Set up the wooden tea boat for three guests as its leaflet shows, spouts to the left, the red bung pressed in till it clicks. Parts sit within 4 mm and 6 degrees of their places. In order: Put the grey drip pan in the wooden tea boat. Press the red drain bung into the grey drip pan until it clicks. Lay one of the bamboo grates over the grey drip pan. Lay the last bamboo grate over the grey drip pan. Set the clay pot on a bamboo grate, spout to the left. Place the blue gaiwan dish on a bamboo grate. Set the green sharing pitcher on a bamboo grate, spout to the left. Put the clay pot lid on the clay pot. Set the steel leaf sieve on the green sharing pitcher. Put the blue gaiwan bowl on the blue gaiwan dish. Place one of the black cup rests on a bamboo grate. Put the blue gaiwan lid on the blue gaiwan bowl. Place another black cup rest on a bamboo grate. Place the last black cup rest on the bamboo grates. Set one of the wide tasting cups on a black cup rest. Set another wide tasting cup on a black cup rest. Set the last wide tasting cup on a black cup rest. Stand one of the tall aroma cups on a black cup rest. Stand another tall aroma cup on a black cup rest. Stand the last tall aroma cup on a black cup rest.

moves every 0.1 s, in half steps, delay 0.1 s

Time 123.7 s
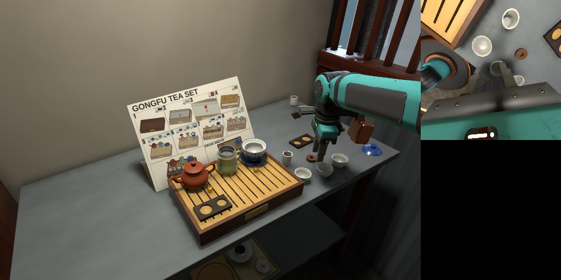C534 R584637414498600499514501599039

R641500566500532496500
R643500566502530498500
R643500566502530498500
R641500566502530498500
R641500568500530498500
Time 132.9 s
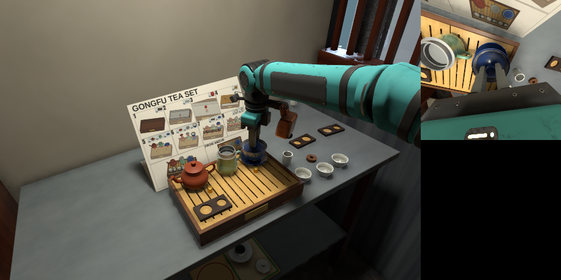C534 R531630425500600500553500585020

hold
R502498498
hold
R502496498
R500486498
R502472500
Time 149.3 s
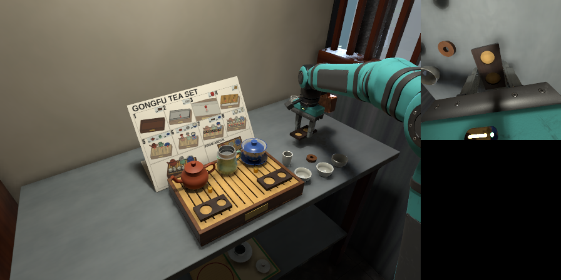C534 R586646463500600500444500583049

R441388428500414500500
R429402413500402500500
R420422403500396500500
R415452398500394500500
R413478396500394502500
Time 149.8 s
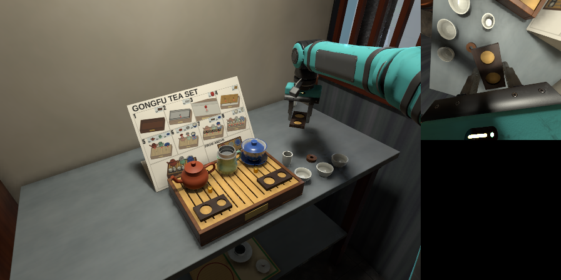C534 R573623447500600500405500532049

R413494394498394502500
R415498394498394502500
R415498394498394500500
R415498396500394500500
R413500396500394500500
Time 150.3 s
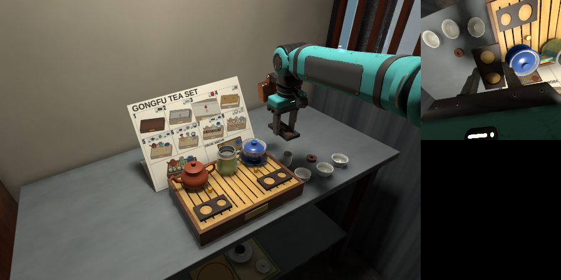C534 R553620424501600500413501451049

R415500396498394502500
R415502396498394502500
R415504398498394502500
R420516401498396500500
R425532409498400500500
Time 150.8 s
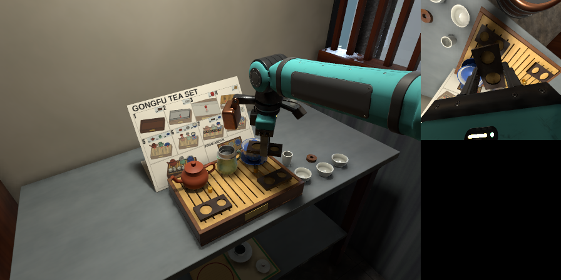C534 R534620401501600501478501402049

R438556424498412500500
R452574440498426502500
R468582461498448502500
R482576478498468502500
R491554489
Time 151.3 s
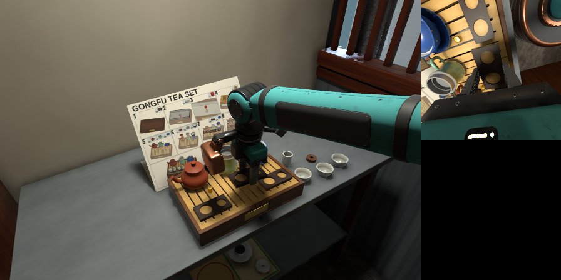C534 R521633386500600501542500409049

R498530496
R500510498
R502502500502500500500
hold
R502498498
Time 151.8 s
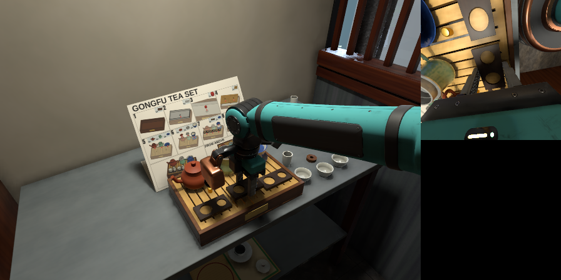C534 R520640384500600500547500412049

hold
hold
hold
R502498500
R504498500
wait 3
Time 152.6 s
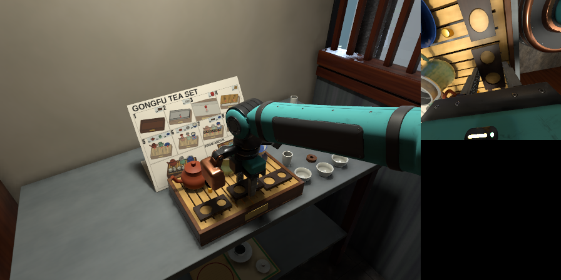C534 R520640385500600501547501412049

R500506500
R500516500498500500500
R502524500
R502524500
R502518500
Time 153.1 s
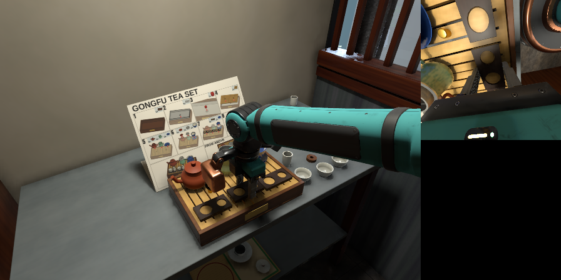C534 R520643385500600500547500412049

R500512500
R500506498
R502502498
hold
hold
hold
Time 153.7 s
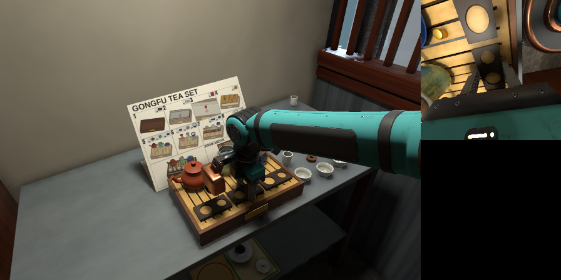C534 R520646385500600500547500412049

R500500498500500500511
hold
hold
hold
R502490500
R502478500
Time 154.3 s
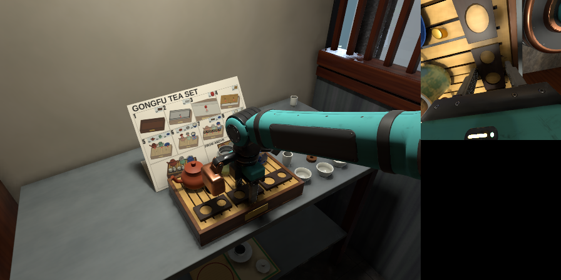C534 R520646385500600500547500412060

R510462501
R523446508
R552446521
R588464537
R622484552500500500504
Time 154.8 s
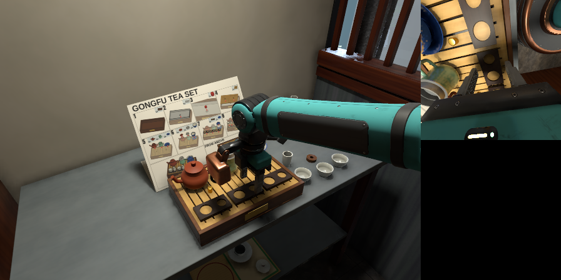C534 R526638387500600500547500412060

R643496560
R653498563502500500503
R657500565
R657506567
R657516567
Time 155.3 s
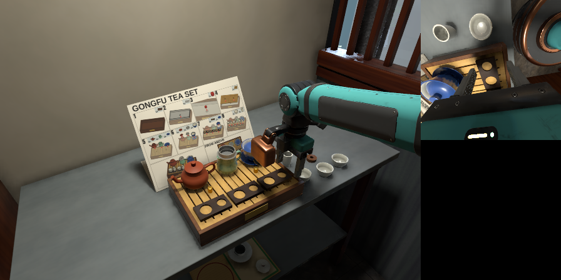C534 R557637401499600500548501412068

R651532563
R640548558
R611550547
R575540531
R540522514
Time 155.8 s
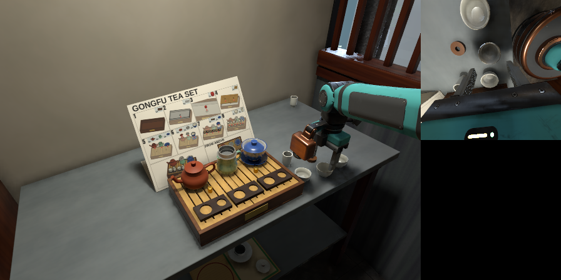C534 R587645414499600500547501412068

R516510502
R504502500
hold
hold
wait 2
R498498498
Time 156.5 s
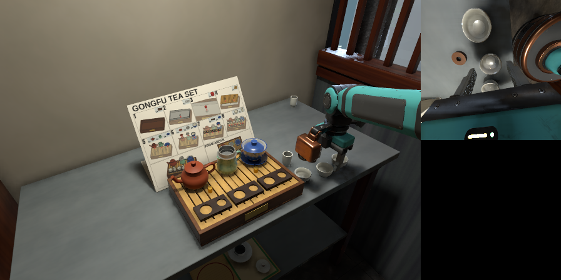C534 R591647415500600500547500412068

hold
hold
hold
R500512498
R500528500
R500542500
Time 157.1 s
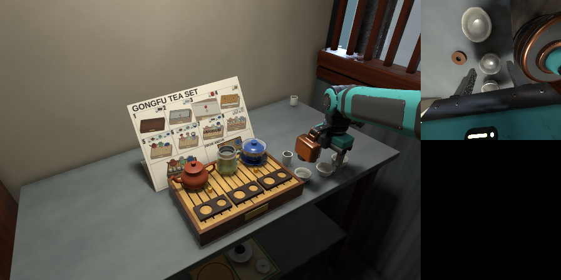C534 R590649415500600500547500412068

R500544500
R500538498
R500526496
R500514498
hold
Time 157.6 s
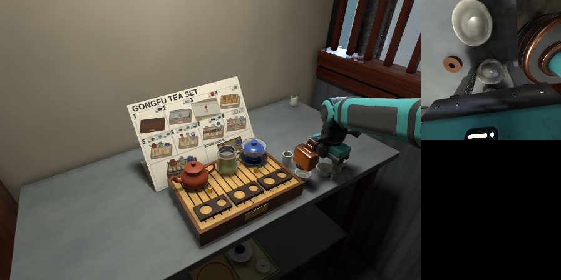C534 R590657415500600500547500412068

hold
hold
R500498498500500500479
hold
hold
hold
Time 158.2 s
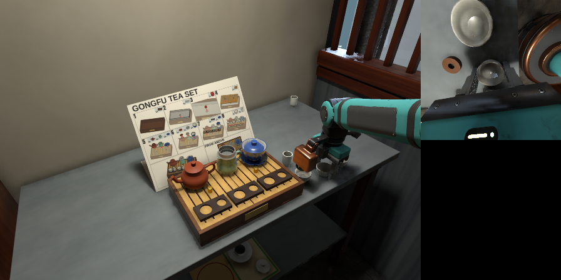C534 R590658415500600500547500412052

hold
R500498498500500500494
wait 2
R500488498
R498476496
R491448495
R479422490
R451402477
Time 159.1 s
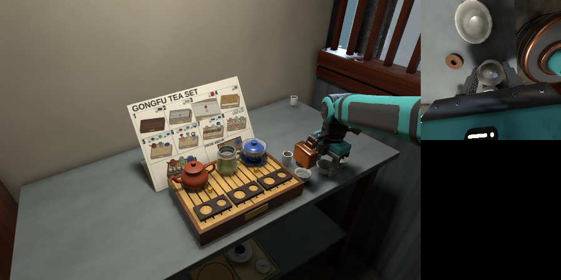C534 R590652415500600500547500412052

R422400462
R390416449
R371438440
R361466435
R359484436
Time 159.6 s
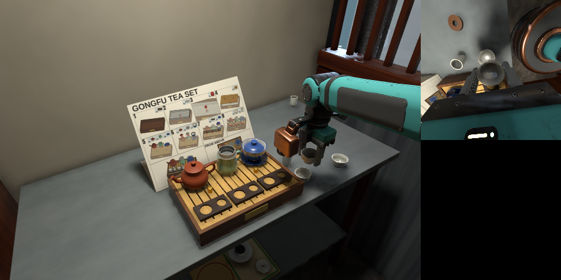C534 R569634406501600501547500412052

R359496434
R359500436
R359500434
R361500435
R367500439
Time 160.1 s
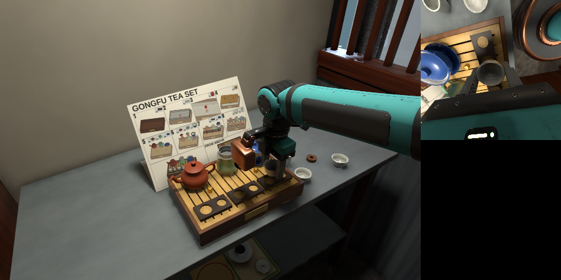C534 R540633393501600501547500412052

R380500446
R411502459
R443502472
R472508485
R489512493
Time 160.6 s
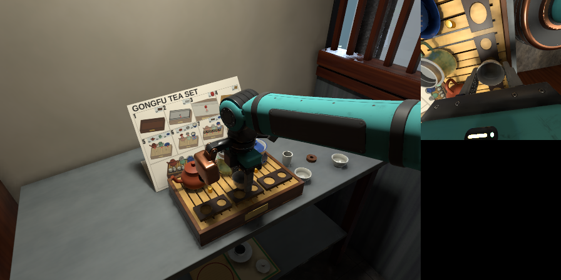C534 R516634382500600500547500412052

R498510498
hold
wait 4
R504498500
hold
hold
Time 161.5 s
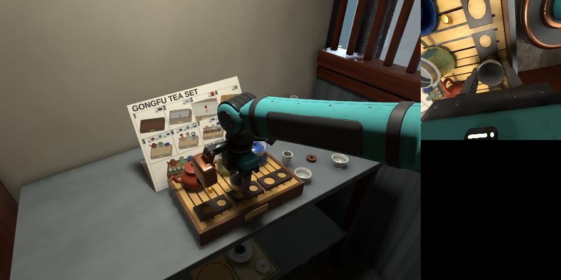C534 R515635382500600500547500412052

hold
R500504500
R500512500
R500520500
R502524498
R502526498
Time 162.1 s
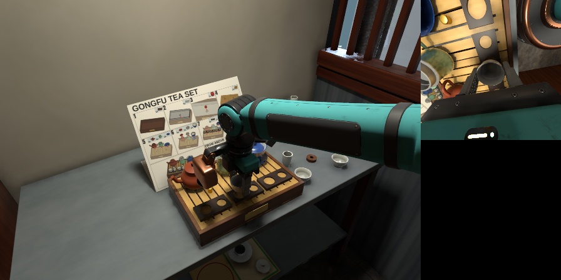C534 R515637382500600500547500412052

R502524498
R502518500
R502512498
R502508498
hold
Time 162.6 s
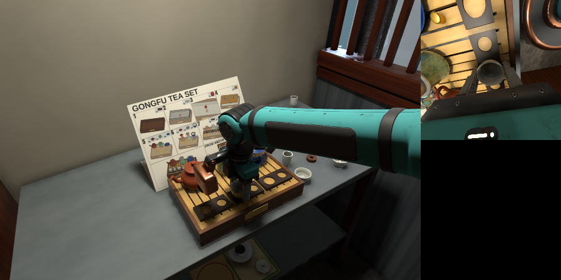C534 R515643382500600500547500412052

hold
hold
hold
R500500500500500500512
hold
hold
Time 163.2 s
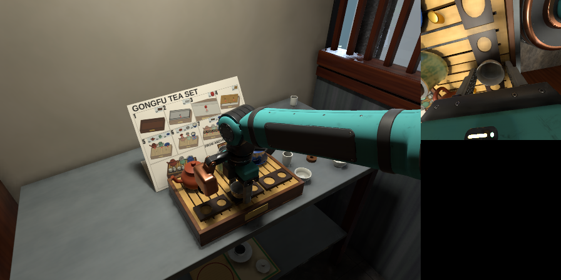C534 R515643382500600500547500412062

R502498498
R502490498
R502480498
R506460499
R514438503500496500500
R538436516500490500500
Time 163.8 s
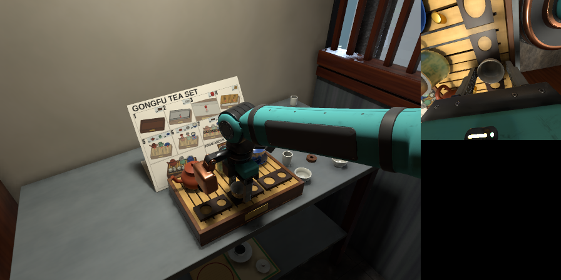C534 R515642382500600500547500412064

R570452533500480500500
R604478552500472500503
R629490564500466500500
R644496572500462500500
R650500575502462498500
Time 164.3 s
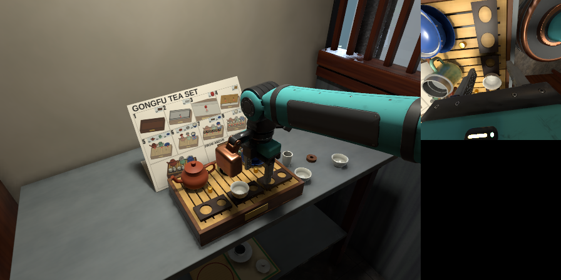C534 R532632390499600500561500421067

R650508573502462498500
R644522570502464498500
R625540560502468498500
R593558545502476498500
R557558526502484498500
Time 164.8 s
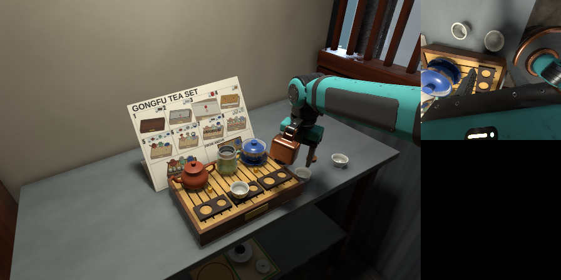C534 R563635406498600500581501441067

R527544511
R508524503
hold
hold
hold
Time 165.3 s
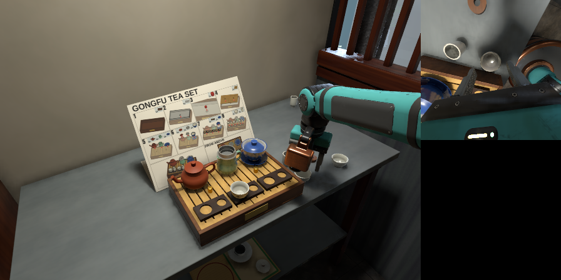C534 R571644410499600500585501447067

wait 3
R500498498
hold
hold
R500512498
R500526498
R500544500
R500550500
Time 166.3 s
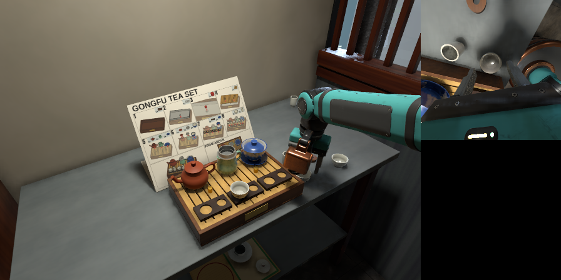C534 R571647410499600500585501447067

R500548498
R500540498
R500526498
R500518498
hold
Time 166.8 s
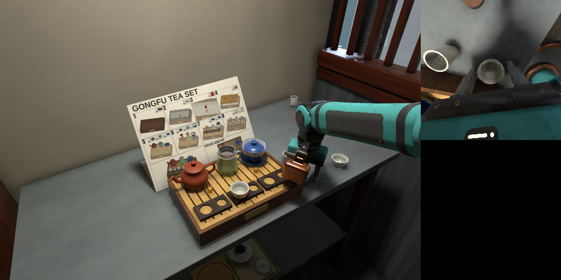C534 R570657410499600500585500447067

R500502498
hold
R500498498500500500479
hold
hold
hold
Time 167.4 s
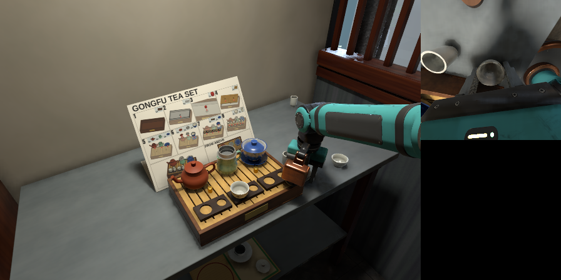C534 R570658410499600500585501447053

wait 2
R500488498
R500476498
R500448498
R496422496
R481402488
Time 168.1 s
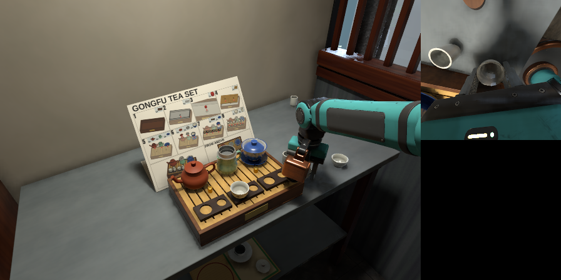C534 R570652410499600500585501447052

R457394476
R424398459
R396408444
R375434434
R366460429
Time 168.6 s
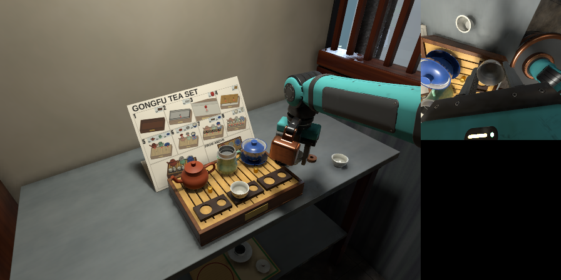C534 R556631402500600501585500447052

R362482427
R362494425
R360498426
R360500426
R360500428
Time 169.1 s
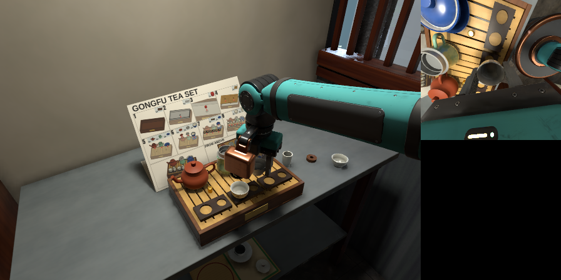C534 R528627388501600501585500447052

R364500427
R370506431
R383514437
R411528453
R441540468
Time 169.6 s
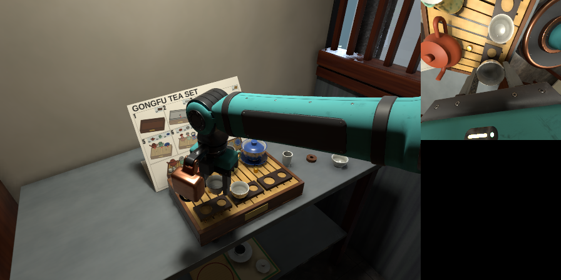C534 R496629372500600501585500447052

R472538483
R489528493
hold
R502506500
R502500500
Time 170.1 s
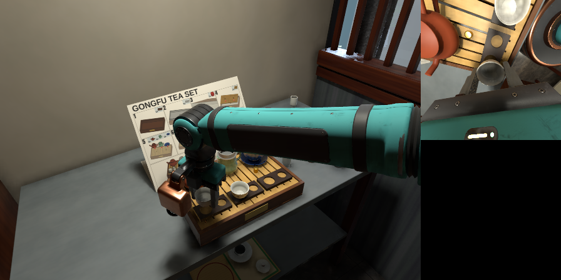C534 R491635369500600500585500447052

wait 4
R504498500
hold
hold
hold
R502506500
R500514500
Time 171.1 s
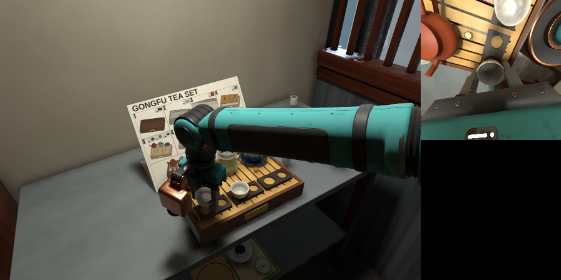C534 R491635369500600500585500447052

R500524500
R502528498
R502526498
R502522500
R502516500
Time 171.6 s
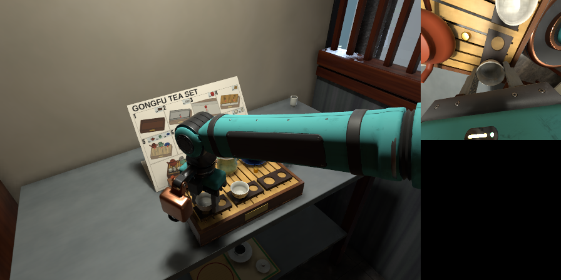C534 R491641369500600500585500447052

R502510500
hold
hold
hold
R502498498500500500511
hold
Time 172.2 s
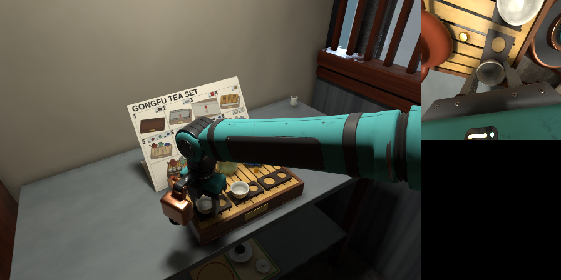C534 R491643369500600500585500447052

hold
hold
R502492500
R502482500
R508460501
R519434506
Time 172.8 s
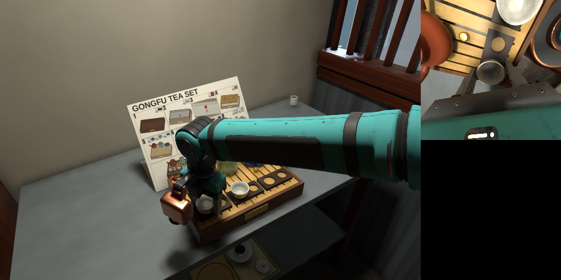C534 R491643369500600500585500447063

R544426518
R578440536500502500500
R610464553500504500503
R633484563500506500500
R643494568500506500500
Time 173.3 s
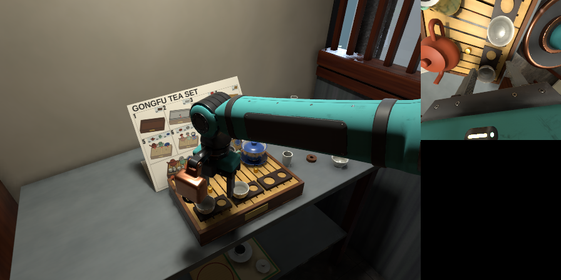C534 R503630375499600500584501446066

R648498570502508498500
R648500572502508498500
R648500570
R648500572502506498500
R648500572502506498500
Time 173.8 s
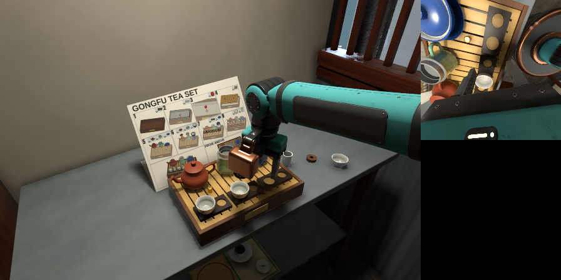C534 R534630391498600500581501442066

R648502572502508496500
R648504572500508496500
R648514570500508496500
R650530571500506498500
R650548569502506498500
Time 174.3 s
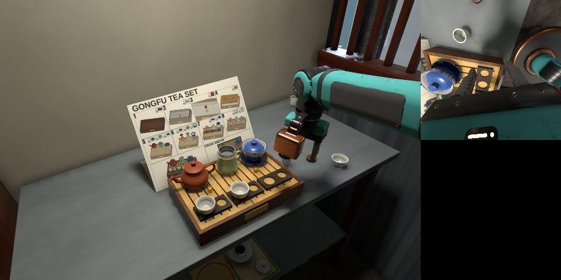C534 R567630407499600499578501438066

R648562572502506498500
R641566566502506496500
R629562562502506496500
R601546548
R567528531
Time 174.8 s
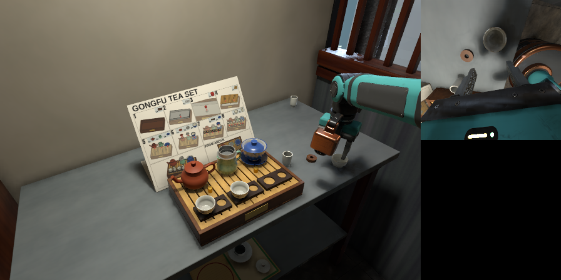C534 R599643422499600500575501434066

R534514515
R513504505
hold
R500498500500502500500
hold
